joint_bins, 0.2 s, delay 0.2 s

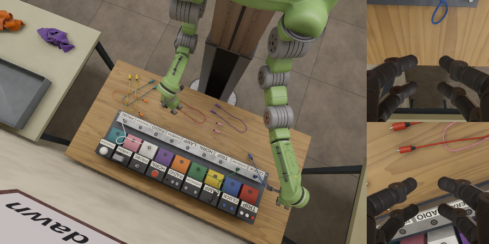R joints -7 -47 72 90 63 -152 0, 352 -163 166, 0 0 -100, 34 94 0, 23, tips 18 -20 147, 18 20 147, -18 20 146, -18 -20 147. L joints 28 20 47 32 22 -112 7, 553 519 160, -1 29 -96, -100 0 1, 24, tips 18 20 146, 18 -20 146, -18 -20 147, -18 20 147. Torso joints 791. Base. Camera 655 36 1237, -23 -10 -97, -39 92 0

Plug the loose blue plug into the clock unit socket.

128 128 128 128 128 128 128 47 128 128 128 128 128 128 128 128 128 128 128 128 131 106 148 135 154 111 118 48 128 128 128 128 128 128 128 128 128 128 128 128 128 128 128 128
